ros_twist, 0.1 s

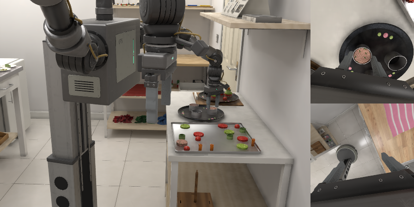R 387 -507 1302, 0 0 -100, 0 -100 0, 110. L 414 688 934, 0 0 -100, -70 -72 0, 54. Base. Camera 541 -1146 1521, -24 92 -30, 97 25 2

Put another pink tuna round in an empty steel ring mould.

right_twist: {linear: {x: 0.000, y: 0.000, z: 0.000}, angular: {x: 0.00, y: 0.00, z: 0.00}}
right_gripper: {position: 0.110}
left_twist: {linear: {x: 0.000, y: 0.000, z: 0.000}, angular: {x: 0.00, y: 0.00, z: 0.00}}
left_gripper: {position: 0.060}
cmd_vel: {linear: {x: 0.000, y: 0.000}, angular: {z: 0.00}}
